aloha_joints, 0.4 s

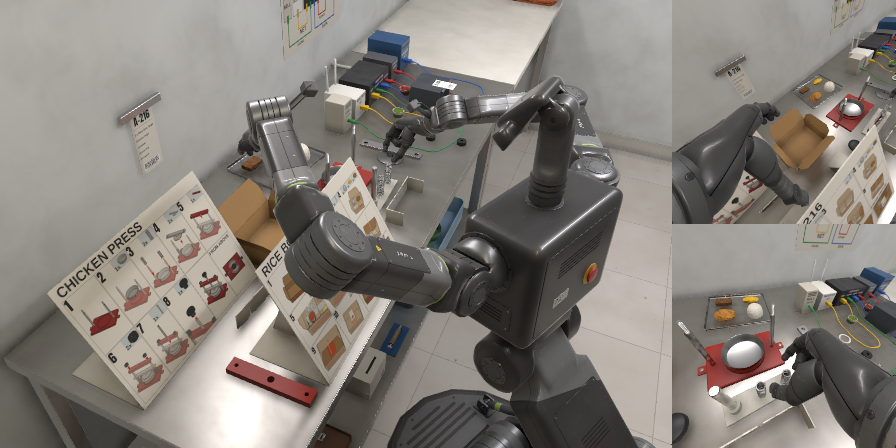R joints 97 51 -88 113 -125 64 -80, 555 -141 130, 18 46 -87, 94 -34 1, 26, tips 15 18 124, 15 75 126, 6 44 75, -10 40 66, -22 39 60. L joints -3 126 27 100 130 -57 31, 462 291 345, -1 -37 -93, -100 0 0, 96, tips 15 24 117, 21 -117 117, 4 -118 118, -12 -118 115, -28 -115 95. Torso joints 242. Base. Camera -385 873 1031, 58 -50 -64, -66 -75 0
[-0.048, 2.197, 0.479, 1.737, 2.278, -0.991, 0.536, 1.00, 0.015, 0.024, 0.117, 0.021, -0.117, 0.117, 0.004, -0.118, 0.118, -0.012, -0.118, 0.115, -0.028, -0.115, 0.095, 1.689, 0.889, -1.535, 1.969, -2.186, 1.113, -1.391, 0.27, 0.015, 0.018, 0.124, 0.015, 0.075, 0.126, 0.006, 0.044, 0.075, -0.010, 0.040, 0.066, -0.022, 0.039, 0.060, 0.242, 0.000, 0.000, 0.000]

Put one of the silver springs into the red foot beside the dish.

[-0.052, 2.196, 0.478, 1.739, 2.276, -0.987, 0.536, 1.00, 0.016, 0.023, 0.117, 0.021, -0.117, 0.118, 0.004, -0.117, 0.118, -0.012, -0.118, 0.115, -0.028, -0.115, 0.094, 1.600, 0.927, -1.572, 1.919, -2.285, 0.981, -1.334, 0.26, 0.015, 0.018, 0.124, 0.015, 0.074, 0.125, 0.006, 0.044, 0.074, -0.010, 0.040, 0.066, -0.022, 0.040, 0.059, 0.243, 0.000, 0.000, 0.000]
